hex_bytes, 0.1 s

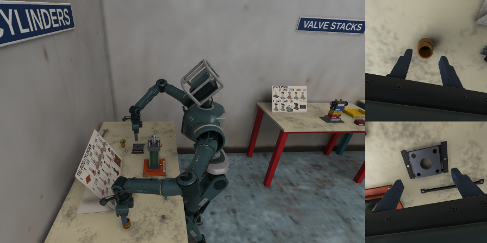R -298 847 1286, 1 100 0, -13 0 99, 92. L -231 895 647, 1 100 1, -10 -1 99, 52. Base. Camera 967, 2 48 88, 100 -5 0

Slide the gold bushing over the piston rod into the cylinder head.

8008008008008008002A68087F687F800800800879800800800
